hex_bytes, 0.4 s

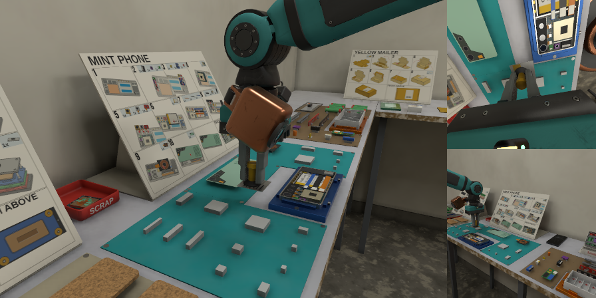R 52 214 504, -1 100 0, 89 0 -46, 18. Camera 275, 0 31 95, 100 0 0

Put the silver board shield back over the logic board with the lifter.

A5CB2D884800800800EAB
